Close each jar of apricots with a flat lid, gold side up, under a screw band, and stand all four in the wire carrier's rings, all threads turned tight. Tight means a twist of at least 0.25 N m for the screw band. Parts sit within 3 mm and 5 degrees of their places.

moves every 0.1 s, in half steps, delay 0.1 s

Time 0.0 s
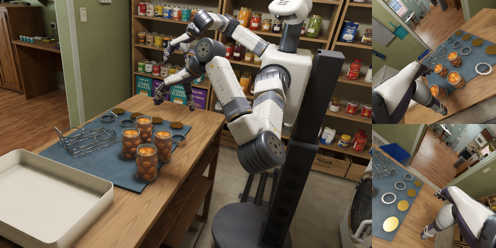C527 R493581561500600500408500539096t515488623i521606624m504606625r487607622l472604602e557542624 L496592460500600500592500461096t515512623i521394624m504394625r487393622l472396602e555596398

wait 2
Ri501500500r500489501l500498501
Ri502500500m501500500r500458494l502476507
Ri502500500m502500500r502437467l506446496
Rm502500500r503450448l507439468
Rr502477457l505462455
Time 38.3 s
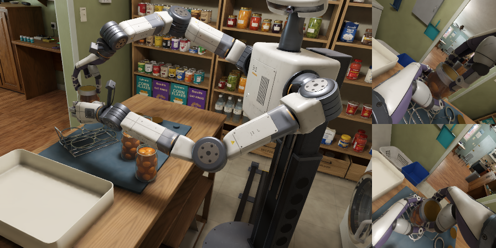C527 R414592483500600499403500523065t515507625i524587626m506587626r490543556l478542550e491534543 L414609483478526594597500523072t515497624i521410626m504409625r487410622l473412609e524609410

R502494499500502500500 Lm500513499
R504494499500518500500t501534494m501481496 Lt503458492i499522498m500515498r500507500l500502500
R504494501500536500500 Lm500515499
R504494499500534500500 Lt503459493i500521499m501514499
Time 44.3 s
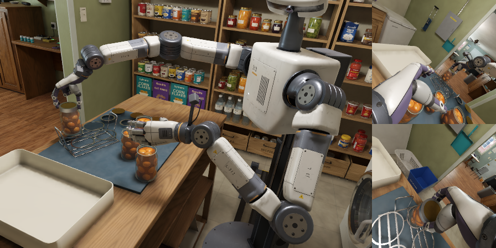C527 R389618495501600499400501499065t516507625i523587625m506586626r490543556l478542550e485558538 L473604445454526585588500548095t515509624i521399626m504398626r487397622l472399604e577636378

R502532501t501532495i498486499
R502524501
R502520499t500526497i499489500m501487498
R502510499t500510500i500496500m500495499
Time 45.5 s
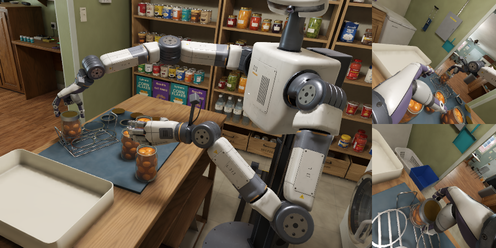C527 R390626495501600499400501499081t515498625i524595625m506594626r490541561l478540555e485563537 L473604445454526585588500548095t515509624i521399626m504398626r487397622l472399604e577636378

Rl501499504
Rr500499503l500500502
Rl500500501
Rr500501501
Rr500501501
R498502499
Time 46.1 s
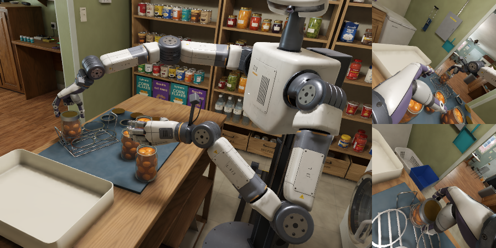C527 R390626495501600499400501499081t515499625i524595625m506594626r490540565l478539559e485563536 L473604445454526585588500548095t515509624i521399626m504398626r487397622l472399604e577636378

hold
R498502499
hold
hold
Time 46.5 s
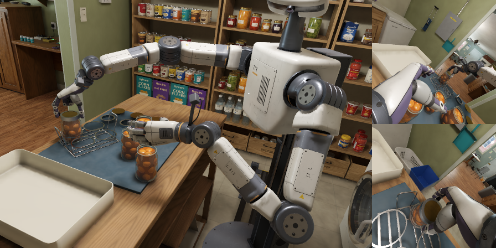C527 R389627495501600499400501499081t515499625i524595625m506594626r490540566l478539559e485564536 L473604444454526585588500548095t515509624i521399626m504398626r487397622l472399604e577636378

hold
R501478502t500502500i500499500m500499499
R506458508t500507501i500497501m500497500r500500499l500500499
R523444528t500502500i500499500m500499500r500500501l501500500
R542452548t499499500m500501500r500500501e519444587
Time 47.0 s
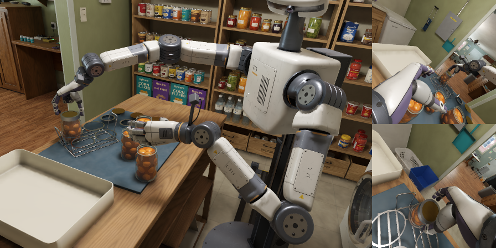C527 R390623496501600499400501499078t516501625i524593626m506593625r490540565l478539559e485561538 L473604444454526585588500548095t515509624i521399626m504398626r487397622l472399604e577636378

R559474568499500502500r500500501l500500501e526446606
R568502579i500501500m500501500e535466613
R569526582500500500500
R567536577
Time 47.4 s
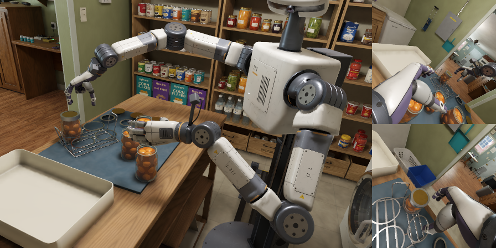C527 R402618510499600499400499499079t515500625i524594626m506594625r490540566l478539560e493551564 L473603445454526585588500548095t515509624i521399626m504398626r487397622l472399604e577636378

R567540575
R567540575
R567540577502498501500
R565540576
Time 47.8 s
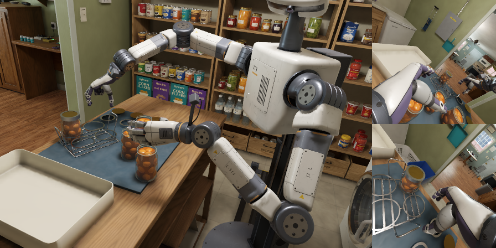C527 R415625524499600499400499499079t515500625i524594626m506594625r490540566l478539560e500552578 L473604444454526585588500548095t515509624i521399626m504398626r487397622l472399604e577636378

R567542577
R567542575e566532572
R565540574
R565538576500500500500
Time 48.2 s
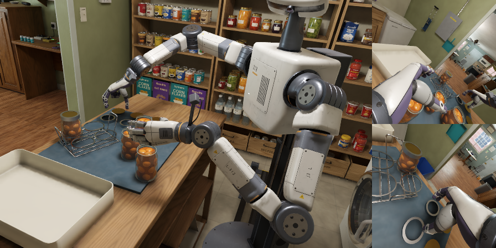C527 R428633540498600500400498498079t515500625i524594626m506594625r490540566l478539560e512557593 L473604444454526585588500548095t515509624i521399626m504398626r487397622l472399604e577636378

R563538574
R561538569
R550532557
R537524543
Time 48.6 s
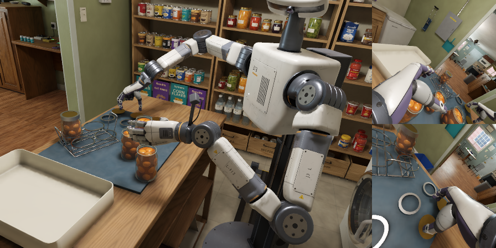C527 R441641555498600500400498498079t515500625i524594626m506594625r490540566l478539560e527563605 L473603445454526585588500548095t515509624i521399626m504398626r487397622l472399604e577636378

R518512522
hold
R500500500
hold
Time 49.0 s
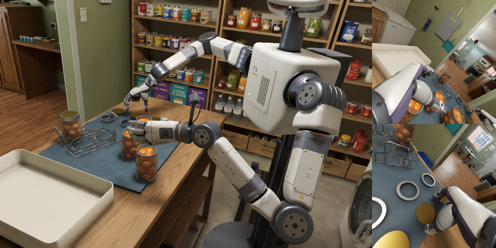C527 R447644561498600500400498498079t515500625i524594626m506594625r490540566l478539560e533565608 L473603445454526585588500548095t515509624i521399626m504398626r487397622l472399604e577636378

R500500500
hold
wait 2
R500516500
R501530498
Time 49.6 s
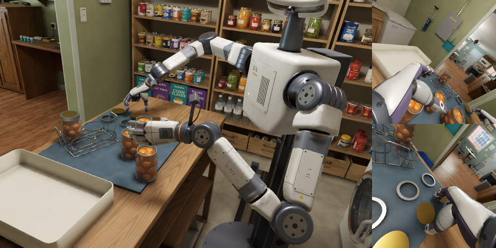C527 R446645561498600500400498498079t515500625i524594626m506594625r490540566l478539560e533565608 L473603445454526585588500548095t515509624i521399626m504398626r487397622l472399604e577636378

R502540499
R501536498501500502500
R500522500
R500508500
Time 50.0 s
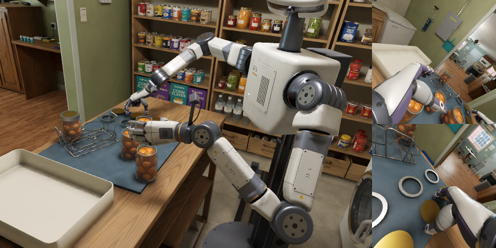C527 R447652561498600500400498498079t515500625i524594626m506594625r490540566l478539560e531566607 L473604445454526585588500548095t515509624i521399626m504398626r487397622l472399604e577636378

hold
Rt500503500i500495500m500495500
Rt500508500i500491500
Ri500496500m500495500
Rt500502500i500497500m500495500
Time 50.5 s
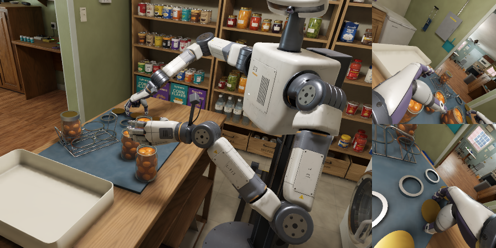C527 R447652561498600500400498498072t515503625i524589626m506590625r490540566l478539560e530566607 L473603445454526585588500548095t515509624i521399626m504398626r487397622l472399604e577636378

Rt500501500i500498500
Rt500499500i500501500m500499500
Ri500501500m500501500r500500499l501500499
Rr500500498
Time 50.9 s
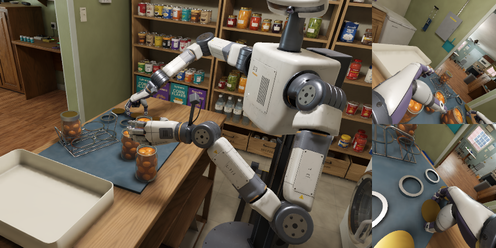C527 R447652561497600500400498498066t515506625i524587626m506586625r490540566l478539560e530566607 L473603445454526585588500548095t515509624i521399626m504398626r487397622l472399604e577636378

Rl500500498
Rt500501500
Rt500502500i500497500m500498500r500500501l500500501
hold
Rt500498500i500501500m500499500
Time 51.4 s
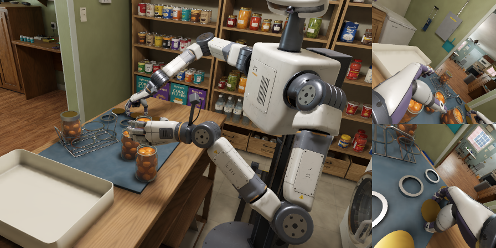C527 R447652561497600500400497498066t515506625i524587626m506587625r490540565l478539558e530566607 L473604445454526585588500548095t515509624i521399626m504398626r487397622l472399604e577636378

Rt500500499
Rt500501500i500501500m500499500r500500498l500500499
R501492498i500499500l500500498
R502474492t500502500m500498500
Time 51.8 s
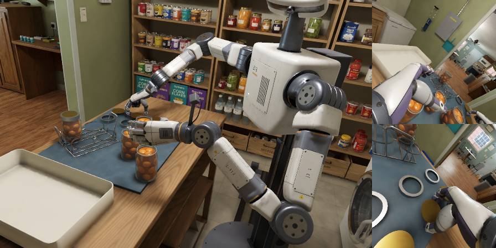C527 R447652561498600500400498498066t515506625i524588626m506586625r490540565l479539559e531566607 L473604445454526585588500548095t515509624i521399626m504398626r487397622l472399604e577636378

R506454481
R512438460r500501499
R517432438i500499500
R521436423
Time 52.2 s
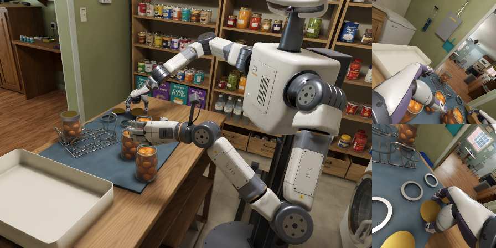C527 R448644557497600500400497498065t515507624i524587626m506586626r490540564l478539558e532565608 L473603445454526585588500548095t515509624i521399626m504398626r487397622l472399604e577636378

R522440415t500502500
R525446409i500499500
R525448409m500498500
R525450409
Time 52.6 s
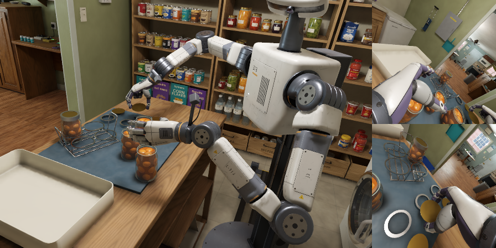C527 R453631539497600500400497498064t515507624i524586626m506585626r490541563l478539557e527562605 L473604445454526585588500548095t515509624i521399626m504398626r487397622l472399604e577636378

R526450408
R525454409e443468453
R524456407
R526460408501502498500
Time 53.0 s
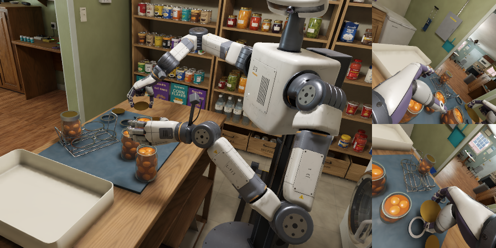C527 R458621521497600500400497498064t515507624i524586626m506585626r490541563l478539557e516557597 L473603445454526585588500548095t515509624i521399626m504398626r487397622l472399604e577636378

R523470417
R517490436
R512504460
R505506483
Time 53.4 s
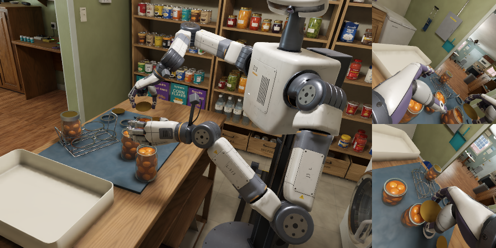C527 R463615502498600501400498499064t515507624i524586626m506585626r490541563l478539557e504552583 L473604444454526585588500548095t515509624i521399626m504398626r487397622l472399604e577636378

hold
hold
hold
hold
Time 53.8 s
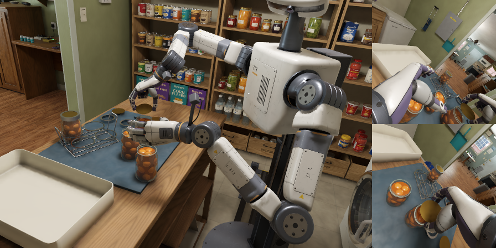C527 R463615501498600501400498499064t515507624i524586626m506585626r490541563l478539557e503552583 L473603445454526585588500548095t515509624i521399626m504398626r487397622l472399604e577636378

hold
hold
R501510502492500500500
R501518504485500500500
R500526506484500499500
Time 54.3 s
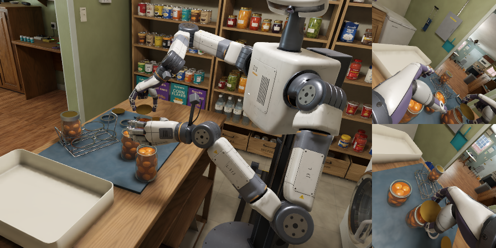C527 R464617501498600497400498499064t515507624i524586626m506585626r490541563l478539557e504553584 L473604444454526585588500548095t515509624i521399626m504398626r487397622l472399604e577636378

R498526506485500500500
R499526502489500501500
R500524500
R500524500
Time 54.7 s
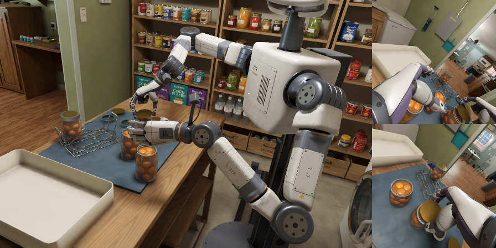C527 R463622502498599488400498499064t515507624i524586626m506585626r490541563l478539557e507557588 L473603445454526585588500548095t515509624i521399626m504398626r487397622l472399604e577636378

R500522500
R500516500
Re497494495
R500500500t500501500m500499500
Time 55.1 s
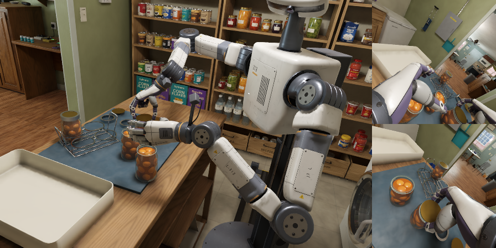C527 R463626502498599488400498499064t515507624i524586626m506585626r490541563l478539557e506559588 L473604445454526585588500548095t515509624i521399626m504398626r487397622l472399604e577636378

Rt500499500i500501500m500501500
Rt500497500i500503500m500504500
Rt500495500i500506500m500506500 L500500500
Rt500494500i500506500m500508500r500500501l500500501
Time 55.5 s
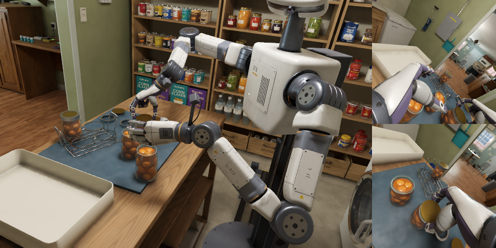C527 R463626502498599488400498499068t515505624i524588626m506587626r490541563l478539557e506558587 L473603445454526585588500548095t515509624i521399626m504398626r487397622l472399604e577636378

Rr500500502
Ri500502500l500500502
Rr500500502
Rr500499501
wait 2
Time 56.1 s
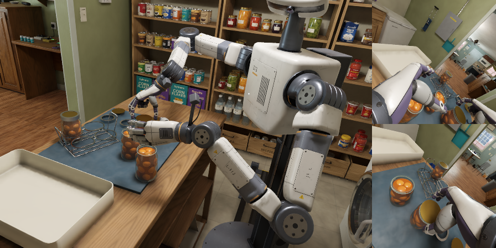C527 R463626502498599488400498499080t515499624i524593626m506594626r490540566l478539559e506558587 L473603444454526585588500548095t515509624i521399626m504398626r487397622l472399604e577636378

R500480506502498499500t500496500i500505500m500504500
R500466519504494499500
R502482547506490500500
R504514576506488500500
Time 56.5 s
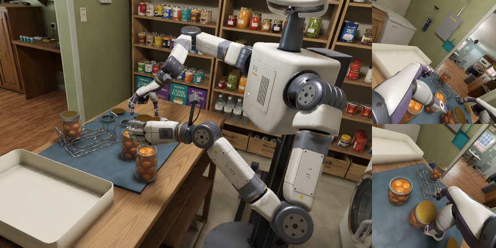C527 R463622504498599490400498496087t515496624i524598626m506598626r490540566l478539559e508557589 L473604444454526585588500548095t515509624i521399626m504398626r487397622l472399604e577636378

R502544590508488500500
R503562587508488500500
R503574574508486500500
R501578559508488500500
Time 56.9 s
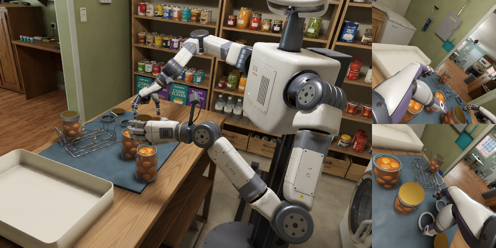C527 R464631522499600496401498487088t515495624i524598626m506598626r490540566l478539559e520561600 L473603445454526585588500548095t515509624i521399626m504398626r487397622l472399604e577636378

R502570536506490502500
R501556517504492501500
R500532506e493502496
hold
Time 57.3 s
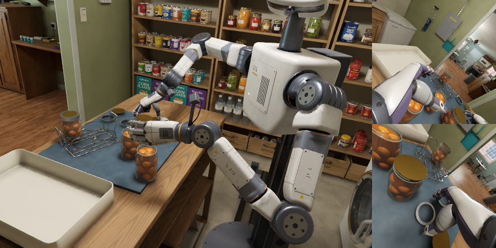C527 R464645529499600500402499480088t515495624i524598626m506598626r490540566l478539560e525566604 L473603445454526585588500548095t515509624i521399626m504398626r487397622l472399604e577636378

hold
hold
R500500500
hold
hold
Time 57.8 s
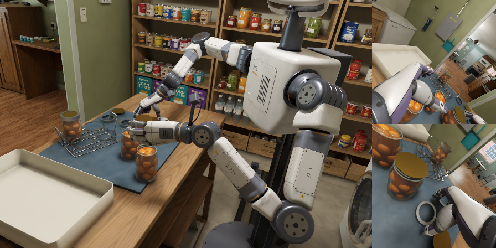C527 R464645529499600500402498480088t515495624i524598626m506598626r490540566l478539560e525565603 L473604445454526585588500548095t515509624i521399626m504398626r487397622l472399604e578636378

R500514500
R501530498
R501540498502500501500
R500536500
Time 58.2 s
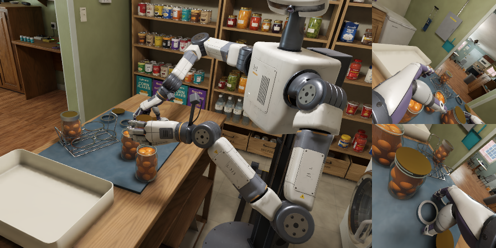C527 R464649529499600500402498480088t515495624i524598626m506598626r490540566l478539559e524566603 L473603444454526585588500548095t515509624i521399626m504398626r487397622l472399604e578636378

R500522500
R500508500
hold
Rt500506500i500495500m500495500
Rt500512500i500489500m500489500
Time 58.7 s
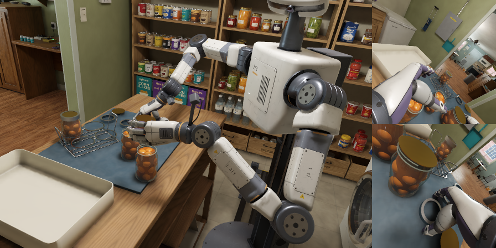C527 R464653529498600500402498480088t515495624i524598626m506598626r490540566l478539560e522568601 L473603444454526585588500548095t515509624i521399626m504398626r487397622l472399604e578636378

Rt500512500m500489500
Rt500500499i500500499m500500499
Rt500506500i500499500m500498499l501500499
Rt501515500i499495500m500494499r500500497l501500498
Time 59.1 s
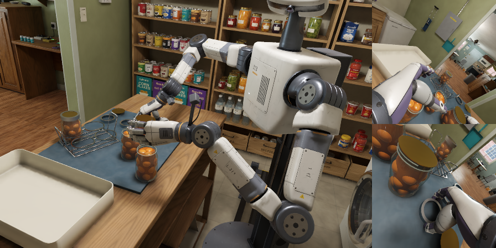C527 R464653529498600500402498480070t515505624i524589626m506589626r490540566l478539560e522568601 L473604444454526585588500548095t515509624i521399626m504398626r487397622l472399604e578636378

Rt501524499i499488500m500487499l501500497
Rr500500497
Rt501522498i499488500m500487499r500500497l500500498
Rr500500497l500500498
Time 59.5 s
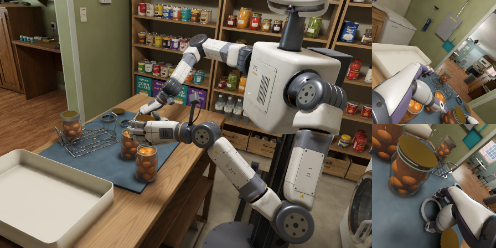C527 R464653529498600500402498480066t515507625i524588625m506589625r490540562l479539557e522568601 L473604444454526585588500548095t515509624i521399626m504398626r487397622l472399604e578636378

Rr500500497l500500498
Rr500500497l501501498
hold
R500498500r500501498l500501498
R500480500499494502500
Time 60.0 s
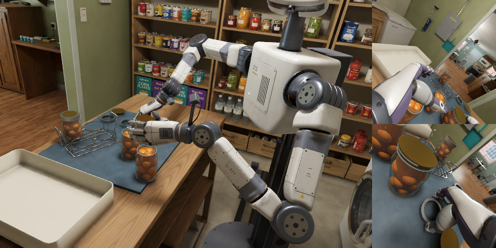C527 R464653529498600500402498480066t515507625i524588625m506588625r491540559l479540554e522568601 L473604444454526585588500548095t515509624i521399626m504398626r487397622l472399604e578636378

R500458500499488502500
R501434498499482504500t500523498r499501499l500501498
R501416496499478504500
R501404490499472504500
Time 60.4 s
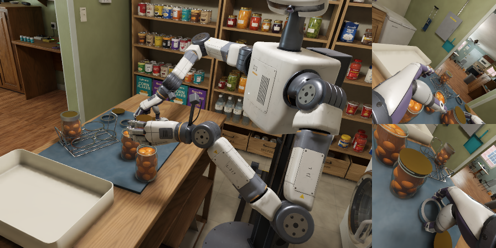C527 R464645529497600500404497473066t515507625i524588625m506588625r490541557l479541552e526566604 L473604444454526585588500548095t515509624i521399626m504398626r487397622l472399604e578636378

R501402484496468505500r500502499
R500404473496466505500
R502416461496466505500
R502432440496466505500e476476484
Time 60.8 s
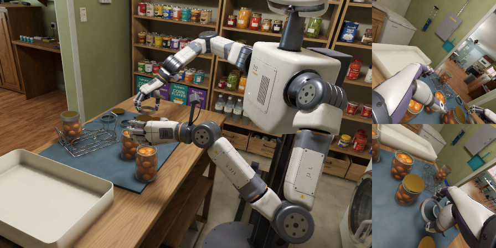C527 R464625525493600497412493453066t515507625i524588625m506588625r490543556l478542551e532562608 L473603445454526585588500548095t515509624i521399626m504398626r487397622l472399604e578636378

R501450423496466505500e458468475
R498472416497466503500
R499490420497468503500
R500508444497474503500
